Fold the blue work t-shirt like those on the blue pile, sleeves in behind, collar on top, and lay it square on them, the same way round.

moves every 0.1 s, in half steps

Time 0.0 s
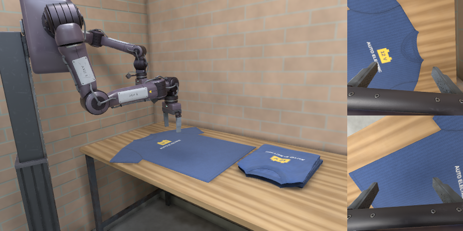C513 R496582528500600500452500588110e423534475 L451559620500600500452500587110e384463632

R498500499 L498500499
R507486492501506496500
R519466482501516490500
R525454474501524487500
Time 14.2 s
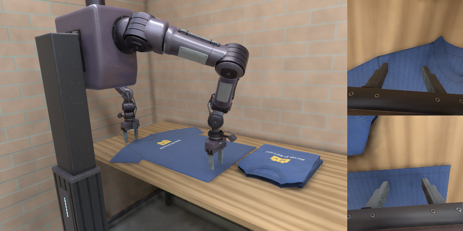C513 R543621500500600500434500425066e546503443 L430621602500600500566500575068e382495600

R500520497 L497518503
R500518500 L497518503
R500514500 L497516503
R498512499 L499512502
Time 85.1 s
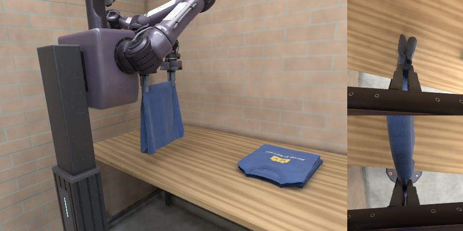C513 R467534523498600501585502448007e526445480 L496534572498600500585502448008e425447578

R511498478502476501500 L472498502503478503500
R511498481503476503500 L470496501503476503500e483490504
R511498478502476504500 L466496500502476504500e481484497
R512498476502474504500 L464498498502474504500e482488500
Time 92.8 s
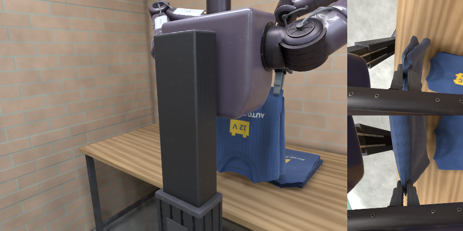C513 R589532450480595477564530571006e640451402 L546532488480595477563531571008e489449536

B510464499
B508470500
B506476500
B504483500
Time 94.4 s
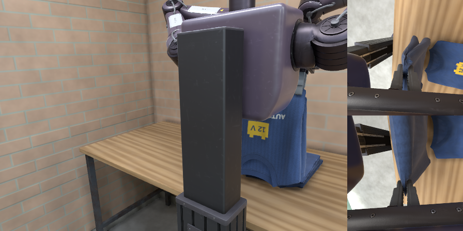C513 R602532443480595477564530571006e655451394 L559532481480595477564531571008e504449528

hold
hold
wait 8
R498502499 L498502499
R502512504 L502514504
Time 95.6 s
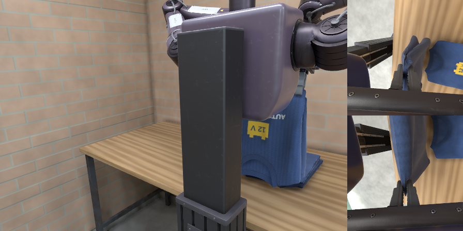C513 R602533443480595477564530571006e655451394 L559533481480595477564531571008e504449528

R505524510 L505526510
R508532515 L508532515
R511534518499500502500 L511532518
R514534517 L514532520
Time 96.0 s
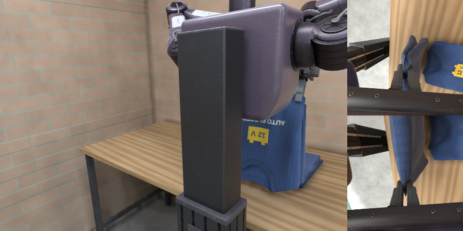C513 R604540447479595477564531571006e656453399 L562540485480595477564531571008e507452530

R517532520 L517532523502502501500
R522530524 L520530525
R526528528 L525528529
R528528532 L529528533e526504501
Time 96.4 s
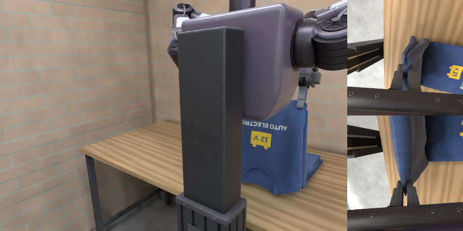C513 R610546453479595477563531571006e656456404 L567546492478595477564531570008e514454531

R528528535501502498500 L531530535e530504499
R531530535 L531530535e530506502
R532532533 L531532535
R531534535 L534534534501500498500
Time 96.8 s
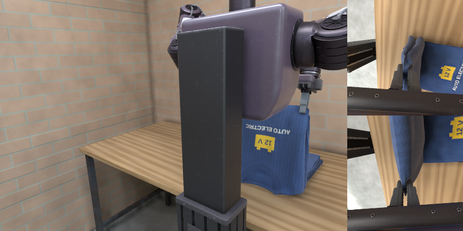C513 R617553461479595477564531570006e656458411 L574553500478595477564531570008e521455531

R531538535 L532536533
R531540535 L531538535501500498500
R531540532501500498500e494512532 L531540535
R531540532504500498500 L532540533501500498500
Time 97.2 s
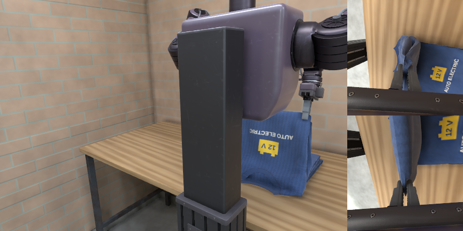C513 R624562469480595477564531570006e655461418 L582562508479595478564531570008e528459532

R531540532 L531540532503500497500
R531540532501500498500 L531542532503500497500e530536508
R529540533503500497500 L531542532e532538506
R528542532 L529540533501500498500
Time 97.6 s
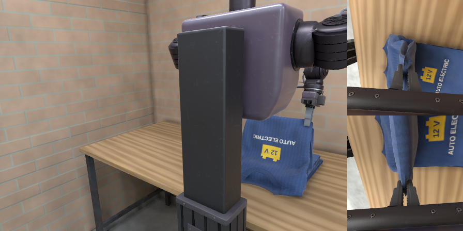C513 R631571477481596479565529570006e654466425 L589571516480596479565529570008e536466533

R528540529 L528540529503500497500e528534501
R528538529503500497500e496534529 L529538528e526540504
R526538528e499540526 L526538528503500497500e527538499
R525538527e496538526 L526538528e528532495
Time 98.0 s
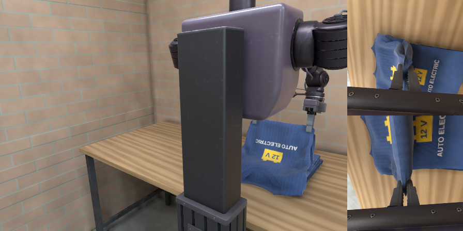C513 R637580483482596480565527571006e653473431 L595580522482596480566527570008e542474533

R525536527503500500500 L525536527e528536495
R523534525504500498500e493534523 L522534524504500498500e525538495
R520532523e494538522 L520532523e521534494
R517530520e492534522 L519530521e523526491
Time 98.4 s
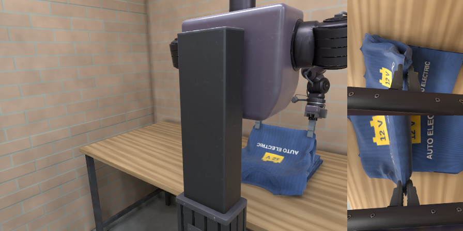C513 R642587489482597481566526571006e652481436 L600587528482597482566526571008e547482532

R518530519503500497500e490526521 L518528519501500498500
R517528517e490530518 L517526517
R514522515e494536513 L514522515503500497500
R506512508e495524509 L506514508
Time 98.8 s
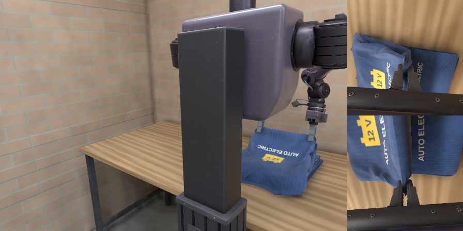C513 R646593493483597482566525571006e650488440 L604593532483597482566524571008e552486530

R502502501501500498500
hold
hold
hold
hold
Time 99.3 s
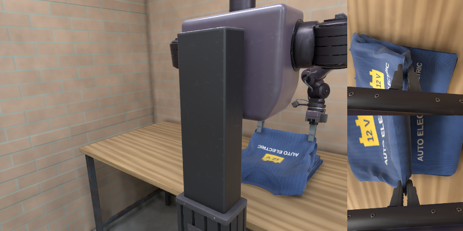C513 R646593493484597482566524571006e650488440 L604593532483597483566524571008e552486530

hold
hold
Le500512500
L498498499
R498498499e500506500 Le497508500
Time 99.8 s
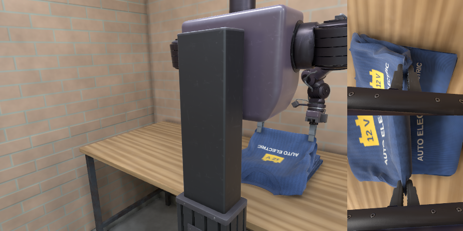C513 R646593493484597482566524571006e650489440 L604593532483597483566524571008e551488530

Re500510497 Le498510499
Re500514497 Le497514500
Re500512497 Le497514500
Re500512497 Le497514497
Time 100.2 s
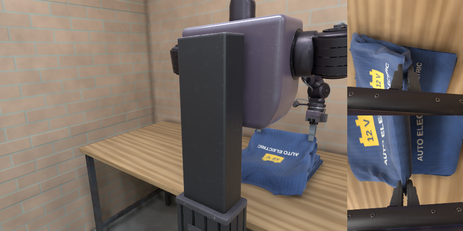C513 R646593493484597483566524571006e651491439 L604593532483597483566524571008e550490531

Re498516496 Le496516499
Re498518496 Le496518499
Re498518496 Le497516497
R498500499e497518497 Le498518496
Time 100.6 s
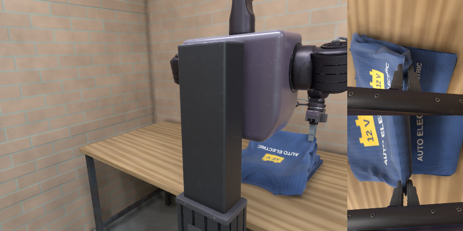C513 R646593493484597483566524571006e651494437 L604593532483597483566524571008e548493531

Re496514499 L498500499e498514496
Le500510497
R500502497 L498502499
L500502497
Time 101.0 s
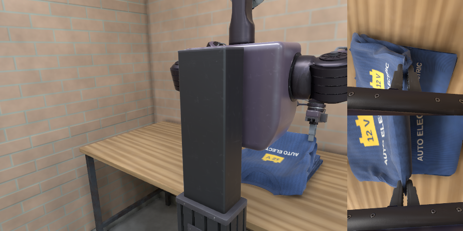C513 R646593493484597483566524571006e651496436 L604593532483597483566524571008e547495530

R498502499
R498500499
hold
hold
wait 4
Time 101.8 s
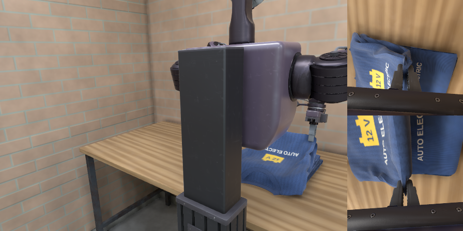C513 R646593493484597482566524571006e651496436 L604593532483597483566524571008e548495530

R503508503 L502508504500498500500
R508516509 L508516509
R511522512501498498500 L511522512
R514524515 L514522515501500498500
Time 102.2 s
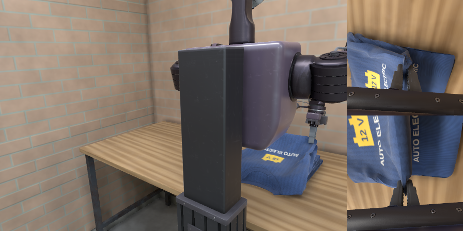C513 R648597496484597483566523572006e650498438 L606597535483597482566524571008e550498529

R515524516501500498500 L515524516503500497500
R517524517503500497500 L516526519
R517528520504500495500 L517528520503500497500
R519528521505500497500 L520528520504500495500
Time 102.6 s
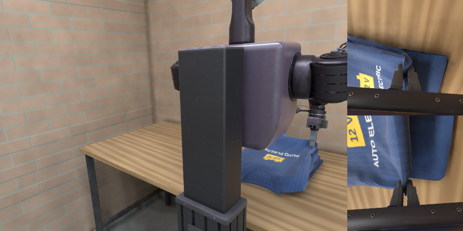C513 R652603500486598484566521572006e647503443 L610603539485598484566522572008e554502527

R520528523505500497500 L520526523505498494500
R520526523504500495500 L520526523507498495500
R520526523504500495500 L520526523505500497500
R522524524507500495500 L522524524505500494500e523536483
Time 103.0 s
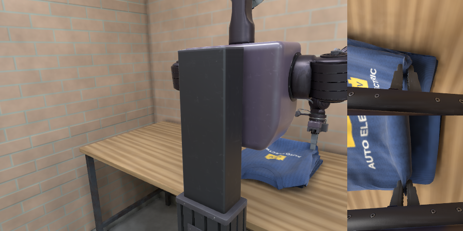C513 R657608505488599488567517572006e643508447 L615608544488599488567517573008e559508525

R523524522507500495500e481534518 L522524524505500494500e517536486
R520522523507498492500e481544513 L519524521507500495500e517530486
R518522519507500492500e485538514 L520520520508500494500e516532488
R520514520508500494500e485522514 L520512523507500492500e515528489
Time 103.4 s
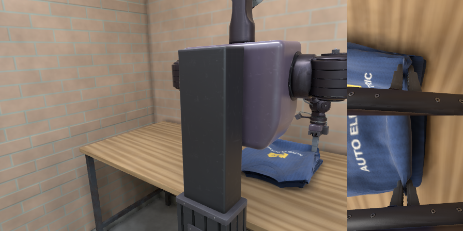C513 R662613511493599492568511573006e640515450 L620613550493599492567511573008e562515522

R517516517505500494500e481520513 L514516517505500494500e513526488
R512514513504500495500 L512516513507500495500e512522489
R508504509 L509506511e508510494
R503504503 L503506503e505506497
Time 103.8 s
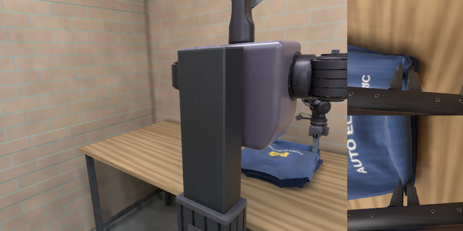C513 R664615513495600494568508573006e637518452 L622615552495600495568507573009e564518520

R501504498501500498500 Le503504500
hold
hold
R500502500
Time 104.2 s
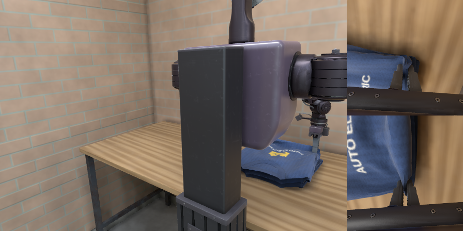C513 R664615513495600495568507573006e637518452 L622615552495600495568507573009e564518520

hold
hold
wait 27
R500504497501500498511 L500506500501500498509
R501504498500500500523 L500506500498500499521
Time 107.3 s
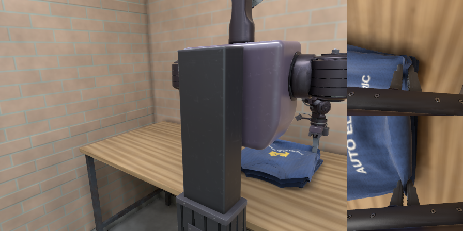C513 R664615513495600495568507573006e637518452 L622615552495600495568507573009e564518520

R502504501500500500500 L500506503500500497500
R503504503501500498533 L503506505503500497531
R505500504503500497500 L505504507
R505498504503500497510 L505502504501500498526
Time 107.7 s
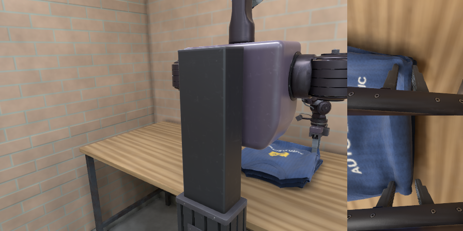C513 R665615514496600496568506573039e637519452 L623615553496600495568506573032e565519519

R505498504503500497500 L505498504503500497500
R505498507503500497500 L506498505505500497500
R506498508503500497500 L506498508505500497500
R508498507503500497500 L506498508503500497500
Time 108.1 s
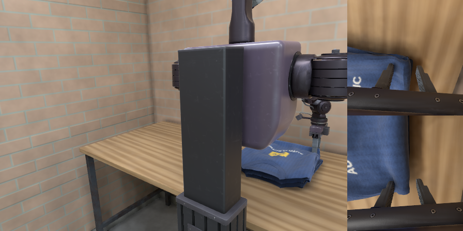C513 R667615516498600497568503573044e635519453 L624615555498600498568503573044e565519519

R506498505503500497500 L506496508503500497500
R506494505504500498500 L506494505503500497500
R505490504504500498500 L505490504503500497500
R505488504503500497500 L505488504
